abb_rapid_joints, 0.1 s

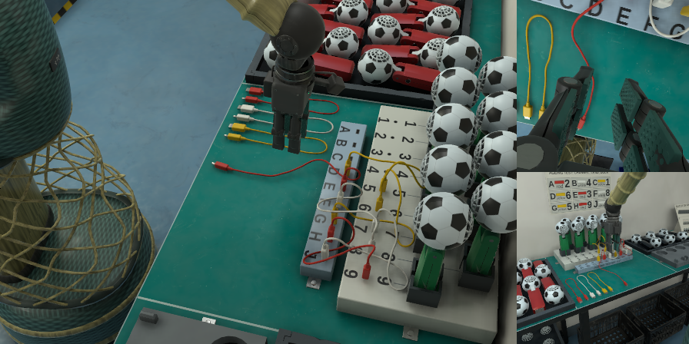R joints 147 -7 -15 97 19 -57 -6, 754 -276 146, -6 4 -100, -24 -97 -3, 32. Torso joints 518. Camera 798 -1071 889, -9 68 -73, 100 8 -5
MoveAbsJ [146.8,-7.4,-14.5,97.2,19.1,-57.1,-6.2], vmax, fine, tool0;
g_MoveTo 31.9;
Set_torso [517.6];

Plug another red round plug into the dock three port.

MoveAbsJ [145.1,-6.8,-14.4,95.0,18.2,-67.0,-4.3], vmax, fine, tool0;
